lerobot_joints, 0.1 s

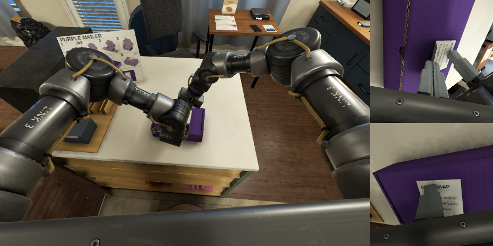R joints 90 8 -121 72 -38 13 -7, 613 -24 94, 8 36 -93, -19 -91 -37, 0. L joints 86 -4 -119 105 -69 -56 99, 526 -11 107, 70 -15 -70, 69 -15 71, 0. Torso joints 796. Base. Camera 123 -4 681, 57 -3 -82, -6 -100 0
{"right_j1.pos": 90.5, "right_j2.pos": 7.9, "right_j3.pos": -121.4, "right_j4.pos": 72.1, "right_j5.pos": -38.1, "right_j6.pos": 13.2, "right_j7.pos": -7.1, "right_grip.pos": 0, "left_j1.pos": 86.1, "left_j2.pos": -4.0, "left_j3.pos": -119.5, "left_j4.pos": 105.0, "left_j5.pos": -69.2, "left_j6.pos": -56.0, "left_j7.pos": 99.2, "left_grip.pos": 0, "t1.pos": 795.9, "forward.pos": 0.0, "left.pos": 0.0, "turn_left.pos": 0.0}

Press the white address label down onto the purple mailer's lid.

{"right_j1.pos": 89.7, "right_j2.pos": 7.6, "right_j3.pos": -121.6, "right_j4.pos": 71.3, "right_j5.pos": -37.7, "right_j6.pos": 12.9, "right_j7.pos": -7.5, "right_grip.pos": 0, "left_j1.pos": 86.2, "left_j2.pos": -3.8, "left_j3.pos": -119.4, "left_j4.pos": 105.1, "left_j5.pos": -68.9, "left_j6.pos": -55.9, "left_j7.pos": 99.0, "left_grip.pos": 20, "t1.pos": 795.8, "forward.pos": -0.1, "left.pos": 0.0, "turn_left.pos": 0.0}
